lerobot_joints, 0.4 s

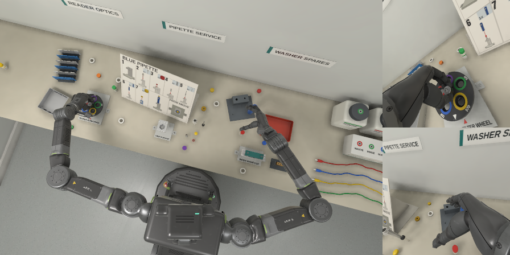R joints 96 63 -91 108 81 -37 69, 540 -170 202, 5 67 -74, 100 -7 0, 96, tips 15 -12 123, 21 106 124, 4 106 125, -13 107 122, -28 104 102. L joints 85 88 -93 68 109 -41 -23, 447 666 72, 3 -1 -100, -100 -9 -3, 14, tips 15 -30 124, 26 -57 125, 6 -61 126, -10 -43 56, -22 -42 51. Torso joints 253. Base. Camera 220 31 1357, 18 4 -98, 24 -97 0
{"right_j1.pos": 96.1, "right_j2.pos": 63.2, "right_j3.pos": -91.2, "right_j4.pos": 108.4, "right_j5.pos": 80.8, "right_j6.pos": -37.2, "right_j7.pos": 68.9, "right_grip.pos": 100, "right_thumb_x.pos": 15.0, "right_thumb_y.pos": -12.0, "right_thumb_z.pos": 123.1, "right_index_x.pos": 21.1, "right_index_y.pos": 105.7, "right_index_z.pos": 124.2, "right_middle_x.pos": 4.0, "right_middle_y.pos": 106.3, "right_middle_z.pos": 125.3, "right_ring_x.pos": -12.5, "right_ring_y.pos": 106.7, "right_ring_z.pos": 121.6, "right_little_x.pos": -28.2, "right_little_y.pos": 104.4, "right_little_z.pos": 102.2, "left_j1.pos": 84.9, "left_j2.pos": 88.0, "left_j3.pos": -93.0, "left_j4.pos": 68.1, "left_j5.pos": 109.4, "left_j6.pos": -41.5, "left_j7.pos": -22.7, "left_grip.pos": 14, "left_thumb_x.pos": 15.3, "left_thumb_y.pos": -30.2, "left_thumb_z.pos": 123.9, "left_index_x.pos": 25.6, "left_index_y.pos": -57.2, "left_index_z.pos": 124.7, "left_middle_x.pos": 6.1, "left_middle_y.pos": -60.8, "left_middle_z.pos": 125.6, "left_ring_x.pos": -10.3, "left_ring_y.pos": -42.7, "left_ring_z.pos": 55.6, "left_little_x.pos": -22.0, "left_little_y.pos": -41.9, "left_little_z.pos": 50.9, "t1.pos": 253.4, "forward.pos": 0.0, "left.pos": 0.0, "turn_left.pos": 0.0}

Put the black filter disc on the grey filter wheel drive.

{"right_j1.pos": 96.1, "right_j2.pos": 63.2, "right_j3.pos": -91.2, "right_j4.pos": 108.4, "right_j5.pos": 80.8, "right_j6.pos": -37.2, "right_j7.pos": 68.9, "right_grip.pos": 100, "right_thumb_x.pos": 14.9, "right_thumb_y.pos": -12.0, "right_thumb_z.pos": 123.1, "right_index_x.pos": 21.1, "right_index_y.pos": 105.6, "right_index_z.pos": 124.3, "right_middle_x.pos": 3.9, "right_middle_y.pos": 106.3, "right_middle_z.pos": 125.3, "right_ring_x.pos": -12.6, "right_ring_y.pos": 106.7, "right_ring_z.pos": 121.6, "right_little_x.pos": -28.2, "right_little_y.pos": 104.3, "right_little_z.pos": 102.2, "left_j1.pos": 84.4, "left_j2.pos": 88.0, "left_j3.pos": -93.2, "left_j4.pos": 68.2, "left_j5.pos": 109.9, "left_j6.pos": -40.9, "left_j7.pos": -23.0, "left_grip.pos": 0, "left_thumb_x.pos": 19.4, "left_thumb_y.pos": -55.2, "left_thumb_z.pos": 114.8, "left_index_x.pos": 20.6, "left_index_y.pos": -40.3, "left_index_z.pos": 116.8, "left_middle_x.pos": 5.8, "left_middle_y.pos": -49.0, "left_middle_z.pos": 120.5, "left_ring_x.pos": -10.6, "left_ring_y.pos": -42.2, "left_ring_z.pos": 56.0, "left_little_x.pos": -21.5, "left_little_y.pos": -41.5, "left_little_z.pos": 51.5, "t1.pos": 253.4, "forward.pos": -0.1, "left.pos": -0.1, "turn_left.pos": 0.0}
